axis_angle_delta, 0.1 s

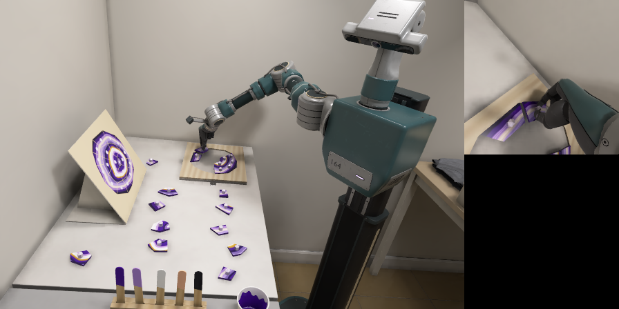R 94 -713 847, 0 0 -100, -32 -95 0, 1, tips 16 35 124, 17 58 126, 6 45 63, -10 42 56, -22 42 51. Base. Camera 805 391 1512, -55 -69 -47, -81 58 10

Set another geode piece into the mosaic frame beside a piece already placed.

position: 0.2 0.0 0.0; rotation: -0.94 0.19 0.29 0.1; gripper: 0.0; thumb: 0.2 1.2 -0.4; index: 0.2 -1.2 -0.4; middle: 0.0 0.0 0.0; ring: 0.0 0.0 0.0; little: 0.1 -0.1 0.0
base: 0.0 0.0 0.0
